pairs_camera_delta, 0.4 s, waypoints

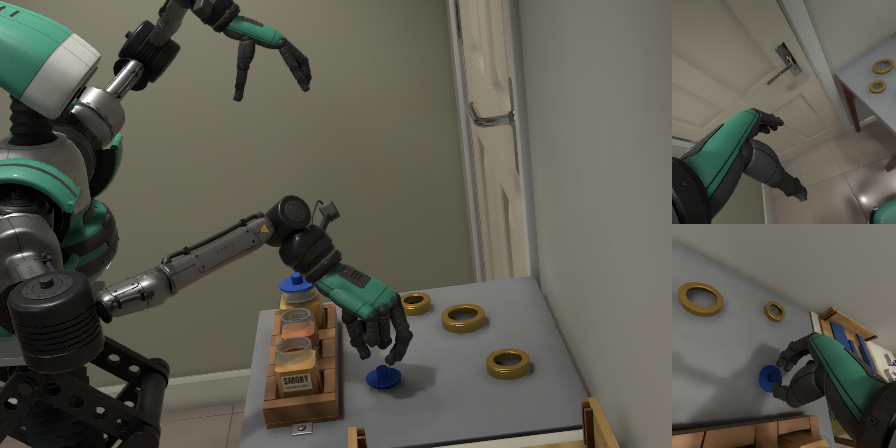R 58 173 1397, 14 92 36, 91 3 -42, 25, tips 15 26 124, 24 66 125, 6 66 125, -10 40 66, -22 39 59. L -112 -235 1783, 14 92 36, -99 16 -3, 96, tips 15 12 123, 21 -106 124, 4 -106 125, -13 -107 122, -28 -104 102. Base. Camera 1623, -14 -92 -36

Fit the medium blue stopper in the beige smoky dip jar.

R: position x=+3 y=+21 z=+9 grip=-6 thumb thumb_x=+0 thumb_y=+4 thumb_z=+0 index index_x=+0 index_y=-4 index_z=+0 middle middle_x=+0 middle_y=-4 middle_z=+0 ring ring_x=+0 ring_y=+0 ring_z=+0 little little_x=+0 little_y=+0 little_z=+0 | L: position x=+0 y=+0 z=+0 | base forward=+0 left=+0 turn_left=+0.0
